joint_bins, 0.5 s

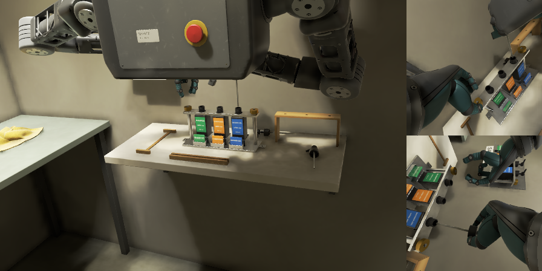R joints 43 15 -83 120 -18 -94 7, 435 51 263, 71 -44 -55, 54 84 2, 13, tips 15 28 124, 15 67 125, 7 45 63, -10 43 56. L joints 34 77 -58 136 39 -54 47, 415 235 208, 1 0 -100, -94 35 -1, 36, tips 15 -21 124, 24 -72 125, 6 -73 125, -10 -40 66. Torso joints 623. Base. Camera -698 -346 545, 83 40 -38, 39 -91 -10

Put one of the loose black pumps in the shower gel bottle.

125 129 125 124 124 132 132 0 128 128 128 128 128 128 128 128 128 128 128 128 128 128 128 128 128 128 128 96 128 128 128 128 128 128 128 128 128 128 128 128 128 128 128 128
